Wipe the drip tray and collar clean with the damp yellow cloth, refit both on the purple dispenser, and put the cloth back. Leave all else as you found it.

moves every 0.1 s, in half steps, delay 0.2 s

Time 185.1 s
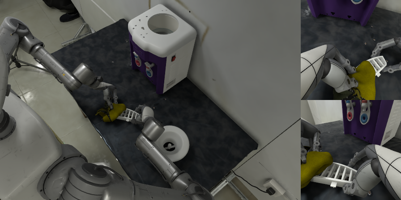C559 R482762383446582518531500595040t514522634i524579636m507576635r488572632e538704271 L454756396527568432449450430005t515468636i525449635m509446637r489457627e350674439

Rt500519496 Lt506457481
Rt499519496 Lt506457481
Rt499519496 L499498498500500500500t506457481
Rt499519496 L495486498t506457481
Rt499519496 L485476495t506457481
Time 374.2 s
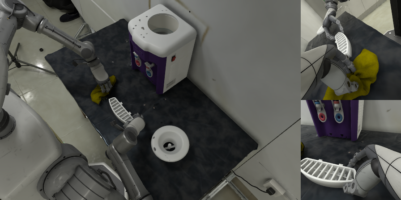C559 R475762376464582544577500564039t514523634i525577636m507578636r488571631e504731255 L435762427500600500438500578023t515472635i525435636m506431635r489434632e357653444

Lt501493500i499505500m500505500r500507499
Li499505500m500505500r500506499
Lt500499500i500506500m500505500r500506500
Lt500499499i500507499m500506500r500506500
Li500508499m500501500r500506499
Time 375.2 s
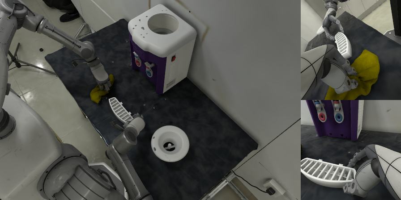C559 R475762376464582544577500564039t514523634i525577636m507578636r488571631e504731255 L435762427500600500438500578008t516468635i523449635m506439635r489445632e357653444

Lt505461483i497518491m499510496r500504499
Lt505463484
Lt505463484m499511496
Lt505463483i495521490
Lt505463483
Lt505463483m500512495
Rt502514498i499492499m500495499 Lt505463483i495521490
Rt501505500i500497500m500498500 Lt505462483
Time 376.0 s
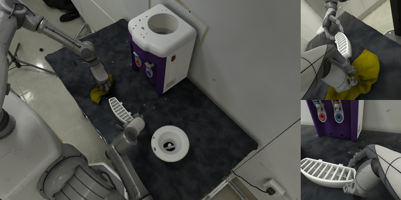C559 R475762376464582544577500564039t514523634i525577636m507578636r488571631e504731255 L435762427500600500438500578005t516464634i525446636m507440635r488446632e357653444

Rt500499500i500500499m500501500 Lt505462483
Ri500501500r500501500 Lt505462483
Ri500501500m500501500r500502500 Lt505462483
Rt500500499i500501500m500501500r500502500 Lt505462483
Rt500497500i500503500m500503500r500504500 Lt505462483
Rt499494500i500506500m500506500r500508500 Lt505462483
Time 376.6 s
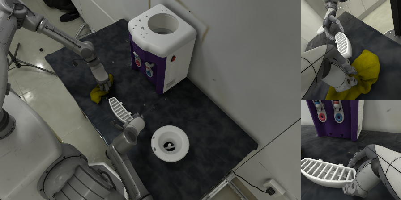C559 R475762376464582544577500564043t514521634i525579636m507580636r488573631e504731255 L435762427500600500438500578005t516464634i525447636m507440635r488446632e357653444

Ri500506500r500512500 Lt505462483
Rt500498500m499503500 Lt505462483
Lt505462483
Rm499500499 Lt505462483
L499498498t505462483
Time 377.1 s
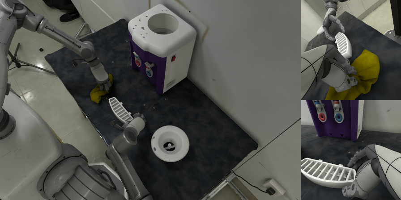C559 R475762376464582544577500564054t513516634i525586636m507585636r488586631e504731255 L435762428500600500438500578005t516464634i525446636m507440635r488446632e357653444

L499476498t505462483m499512495
L499450498t505462483
L499432498t505462483e483456500
R500494496 L499424496t505462483e485454500
R504474494 L500420496t505462483e486450497
R507452491 L503420497t505462483
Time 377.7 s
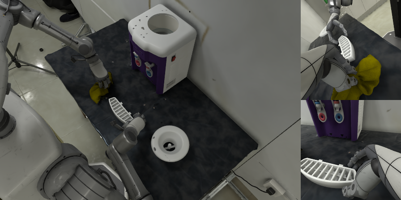C559 R475762376464582544577500564054t513516634i525586636m506585635r488586631e504731255 L434751428500600501438500578005t516464635i525446636m507440636r488447632e353644444

R510442487 L507422491t505462483
R516438485500496500500 L516426481t505462483
R528440478501484493500e565456491 L533436463498492501500t505462482i494522489e514462499
R541446473504468483500e592426476 L548450446498482501500t505462482e533460502
R557456464509456479500e602398453 L566470428500476500500t505462482
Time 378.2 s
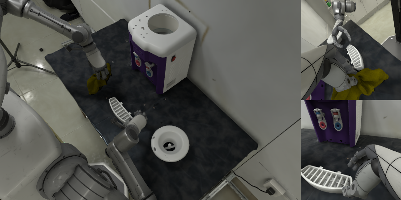C559 R480747372463583543574498567054t513516634i525586636m506585635r488586631e514724254 L438729423500600500436500576005t516464635i525446636m507440636r488447632e351631443

R571462457513452478500 L578486415502474499500t505462482m499513494
R573474456519450482500 L580494410500474500500t505462482e584494505
R567484458522450485500 L577498407499476498500t505462482e568542509
R567490458525450486500 L575502407499476496500t505462482e550594512
R569492457527448487500 L578500409499474496500t505462482e557612507
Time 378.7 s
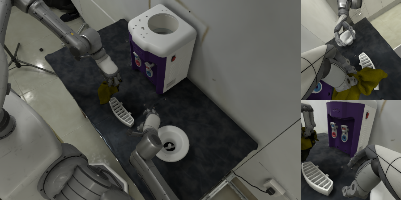C559 R495739363462585538540478589054t513516634i525586636m506585635r488586631e535695237 L457725404498600501421498561004t516464635i526447635m507440636r488447632e370628444

R573494456527448487500e517448484 L580502410500472496500t505462483e572610497
R576492454525450488500e530422501 L583502411500472496500t505462483
R576508437519442484500e537414517 L583502411500472496500t505462483
R578494452526448485500i500499500 L582500409500472496500t505462483
R570494455525448486500 L581500407499472498500t505462483
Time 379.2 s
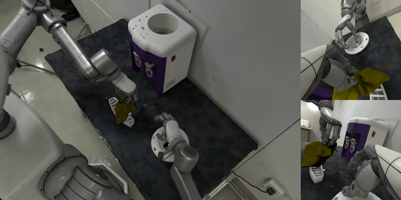C559 R515736352456581538492454589054t513516634i525586636m506585635r488586631e543672232 L479725380499600500409499541004t516463635i526447635m507439636r488447632e392654442

R570494455525448486500 L581500412501474497500t505462483
R569500457523448487500 L575502418501476497500t505462483
R566506461523448488500 L565500425501476497500t505462483m498514494e589536438
R565516463522450496500 L550500441501482497500t505462482e571524446
R562526462519452503500 L536500460501488497500t505462482e548518459
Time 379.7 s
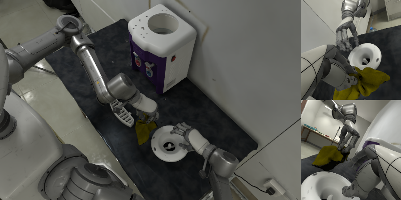C559 R535735340449578536448439560053t513516634i525585636m506585635r488586631e548670243 L501726356499600500402499518004t516463635i526447635m507439636r488447632e421667427

R549526472515462505500 L518498480499492498500t505462482e525510477
R531520481510474504500 Lt505462482
R511510489503486501500 Lt505462482
R500502496 Lt505462482
Lt505462482
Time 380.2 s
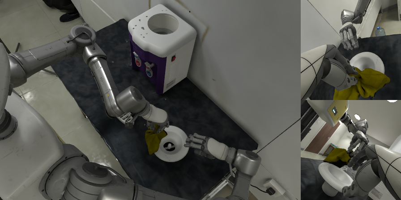C559 R548740332436571530435430529053t513516634i525585636m506585635r488586631e549680259 L508726349500600500400500510003t516463635i526447635m505440636r488447632e427669422

R497500499498498501500 Lt505462482
Lt505462482
Lt505462482
Lt505462482
L497498499t505462482
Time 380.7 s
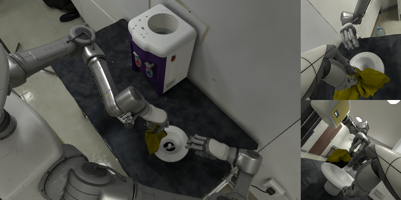C559 R548741332436572528434430529053t513516634i525585636m506585635r488586631e549681260 L508726349500600500401500510003t516463635i526447635m505440636r488447632e427670422

R496496500 Lt505462482
R494496500 L496498501t505462482
Lt505462482
Lt505462482
Lt505462482
Lt505462482
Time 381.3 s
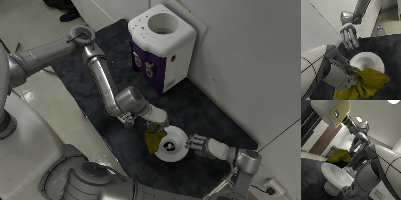C559 R548741332436572528434430529053t513516634i525585636m506585635r488586631e549681260 L508726349500600500400500510003t516463635i526447635m505440636r488447632e427670422

Lt505462482
Lt505462482
R491504504 Lt505462482
R481520507 Lt505462482
R473532509502500499500 Lt505462482
R471532509 Lt505462482
R474528510 Lt505462482
R478522509499500498500 Lt505462482
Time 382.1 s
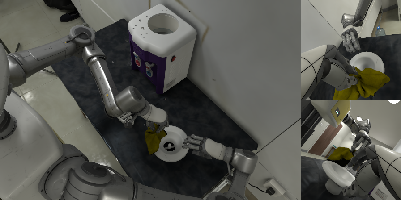C559 R544746333436572528434430528053t513516634i525585636m506585635r488586631e547684261 L508726349500600500400500510003t516463635i526447635m505440636r488447632e427670422

R481518507 Lt505462482
R481518506 Lt505462482
R483514505 Lt505462482
Lt505462482
Lt505462482
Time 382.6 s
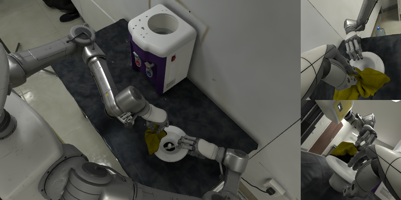C559 R539753336436572528434431528053t513516634i525585636m506585635r488586631e546688262 L508726349500600500401500510003t516463635i526447635m505440636r488447632e427670422

Lt505462482
Lt505462482
Rt501503500i500496500m500497500r500497500 L503500503t505462482
Rt501505500i500495500m500495500r500495500 L518504508t505462482
Rt501505500i500494500r500495500 L537510511t505462482
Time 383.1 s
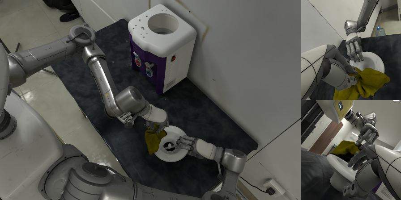C559 R538753336436572528434431529052t513517634i525584636m506585635r488585631e546688262 L508726349500600500400500510003t516463635i526447635m505440636r488447632e427670422

Rt501504500i500494500m500495500r500495500 L552514518502498499500t505462482
Rt501504500i500494500m500496500r500495500 L561516523t505462482
Rt501504500i500494500m500496500r500495500 L568518524t505462482
Rt501504500i500494499m500496500r500495500 L565520523t505462482
Rt501504500i500494499m500496500r500495500 L553518520t505462482e524502475
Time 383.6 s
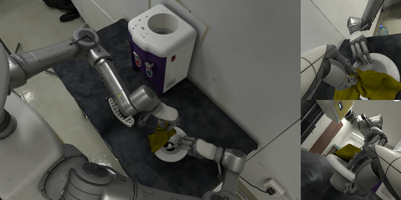C559 R539753336437572528434431529036t514524634i525574636m506577635r488576631e546688262 L524730354499600500400499509003t516463635i526447635m505440636r488447632e433670417

Rt501504500i500495500m500496500r500495500 L539516517t505462482e520502479
Rt501504500i500496500m500496500r500495500 L526514511t505462482e511506485
R496498500t501504500i500496500m500496500r500499500 L513514506t505462482e508510488
Rt501504500i500495500m500496500r500501500 L508516503t505462482e504512490
Rt500499500i500501500m500496500 L503518503t505462482e503514490
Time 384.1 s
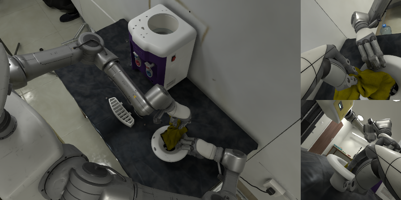C559 R538753336437572528434431528023t515529634i525567635m506570635r488570631e546688262 L534735358499600500400499509003t516463635i526447635m505440636r488447632e437671412

Rm500496500 L500518500t505462482
Rm500496500 L497518499t505462482
Ri500499500m500495500 L498516501t505462482
Rt501512498i499494499m500498499r500498499 L498516501t505462482
Rt503525493i498486496m500494497r500496499 L497518499t505462482
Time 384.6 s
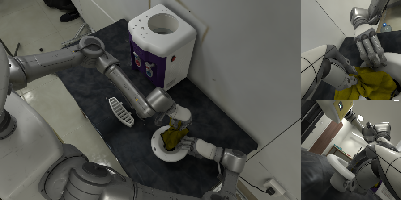C559 R538753336436572528434431529022t515528634i525568635m506565636r488572631e546688262 L535741359500600500400500509003t516463635i526447635m505440636r488447632e437674411

Rt504536485i497480492m500490495r500495499 L496514500t505462482
Rt504534486 Lt505462482
Rt504533486i498480492 Lt505462482
Rt504532486r500496499 L497502499t505462482
Rt504533486i498479492m499489495 Lt505462482
Rt504533486 Lt505462482
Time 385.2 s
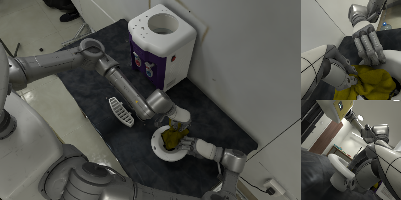C559 R538753336437572528434431529016t516534633i525567636m506565635r488570631e546688262 L535744358500600500400500509003t516463635i526447635m505440636r488447632e437676410

Rt504533486 Lt505462482
Rt504533486m500488495r500495499 Lt505462482
Rt504533486 Lt505462482
Rt504533486 L486502503t505462482
Rt504533486 L465500510499500498500t505462482
Rt504533486 L447500513t505462482
Rt504533486 L437502510t505462482
Rt504533486 L435502500t505462482
